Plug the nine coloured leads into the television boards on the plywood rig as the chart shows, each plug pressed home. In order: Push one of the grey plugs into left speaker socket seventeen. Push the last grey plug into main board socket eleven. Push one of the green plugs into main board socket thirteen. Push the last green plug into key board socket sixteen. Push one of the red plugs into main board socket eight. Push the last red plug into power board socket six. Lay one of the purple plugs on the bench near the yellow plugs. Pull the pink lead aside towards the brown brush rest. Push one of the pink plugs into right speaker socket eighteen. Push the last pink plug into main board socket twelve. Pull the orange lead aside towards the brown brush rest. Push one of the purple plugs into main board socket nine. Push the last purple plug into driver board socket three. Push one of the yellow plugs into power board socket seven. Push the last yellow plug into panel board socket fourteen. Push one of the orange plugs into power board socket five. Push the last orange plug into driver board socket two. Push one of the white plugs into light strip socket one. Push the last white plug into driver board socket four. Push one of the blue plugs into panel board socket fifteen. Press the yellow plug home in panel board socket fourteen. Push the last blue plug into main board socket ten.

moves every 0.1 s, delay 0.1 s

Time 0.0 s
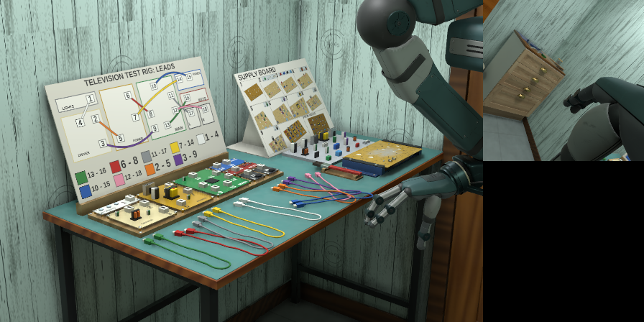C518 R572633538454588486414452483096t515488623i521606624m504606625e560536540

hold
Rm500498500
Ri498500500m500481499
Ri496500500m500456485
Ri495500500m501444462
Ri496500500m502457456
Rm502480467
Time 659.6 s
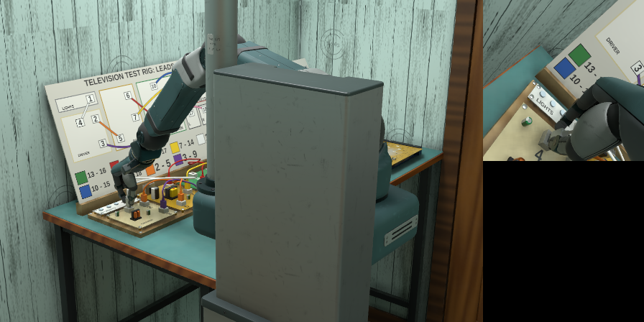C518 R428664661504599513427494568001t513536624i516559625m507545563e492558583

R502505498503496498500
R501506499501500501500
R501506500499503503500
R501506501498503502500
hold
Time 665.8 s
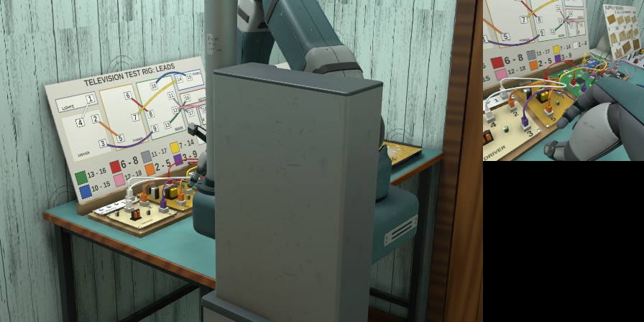C518 R472644642444582511519500598012t515528624i515566626m506544575e515522575

hold
B502500500
B508500500
B517500501
B527500502
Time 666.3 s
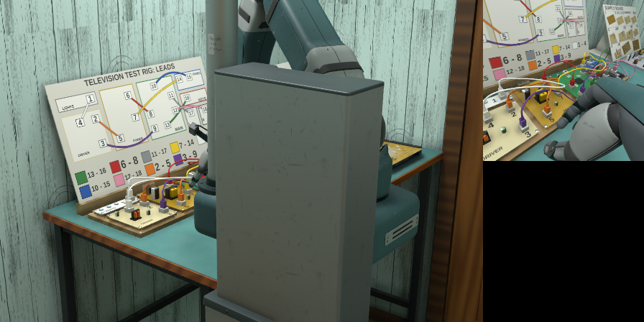C518 R475644645444582511519500598012t515528624i515566626m506544575e517522578

B536500502
B544500503
B551500503
B558500504
B563500504
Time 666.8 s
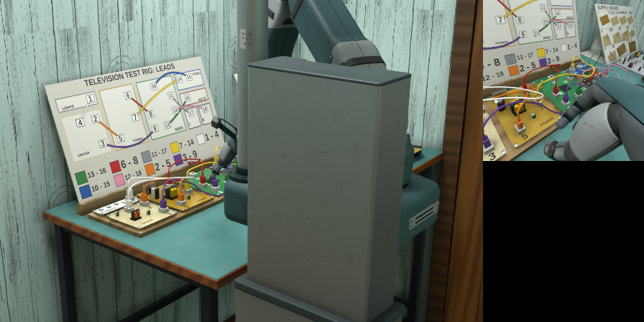C518 R488644661444582510518500598012t515528624i515566626m506544575e532522595

B567500504
B571500504
B574501505
B574501505
B573500503
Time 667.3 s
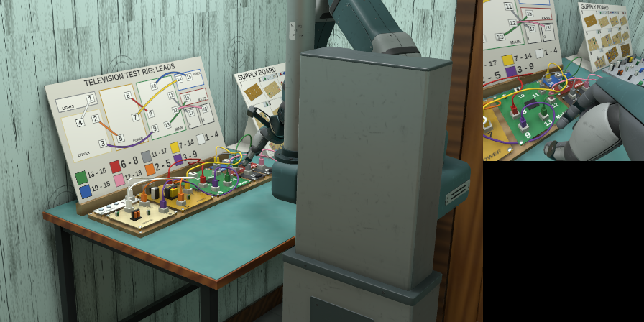C518 R510644688444582509516500599012t515528624i515566626m506544575e554522623

B571500502
B568500503
B565500504
B559500503
B552500504
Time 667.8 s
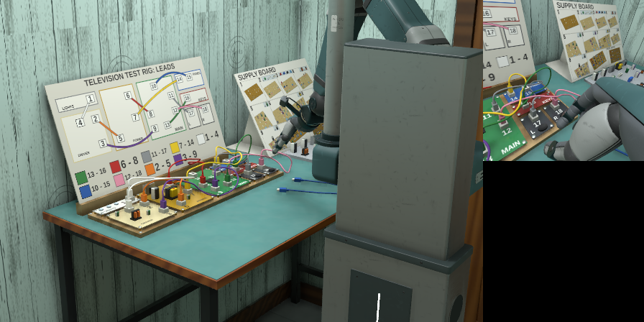C518 R532644716444582508515500599012t515528624i515566626m506544575e576522649

B545500503
B537500502
B528500501
B519500501
B510500501
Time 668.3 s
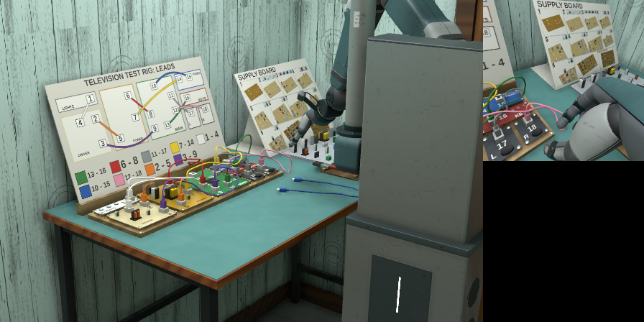C518 R541644728444582508515500599012t515528624i515566626m506544575e586522662

hold
hold
hold
hold
hold
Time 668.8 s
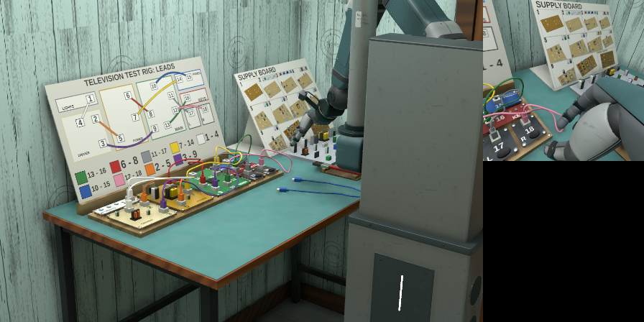C518 R541644728444582508515500599012t515528624i515566626m506544575e587522663

hold
R512524510503510512500
R523548520505519523500
R527557523507520526500
R523547519507516522500
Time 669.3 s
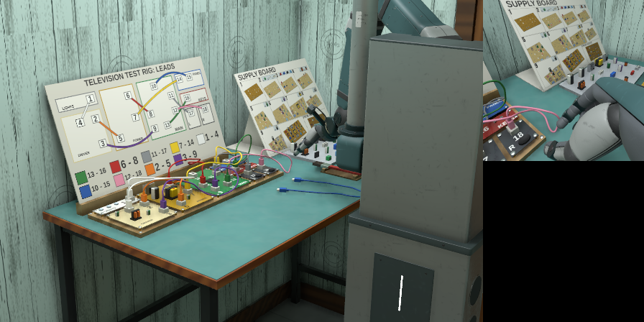C518 R548661735428563528536500593012t515528624i515566626m506544575e585540676

R516528509505509514500
R508511504
R503502501501501501500
hold
R501502499
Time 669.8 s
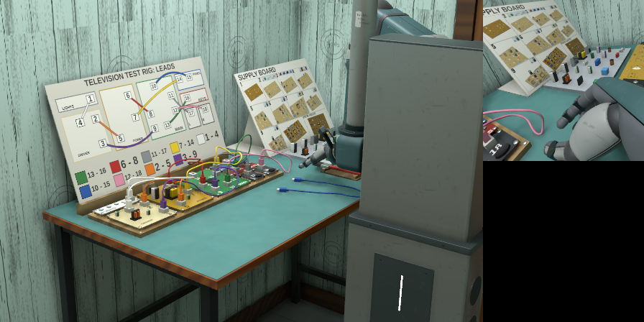C518 R551665737424556534541500591012t515528624i515566626m506544575e585551681

R496511491500498500500
R491520482501497500500
R492524484501497500500
R495521491
R498513497
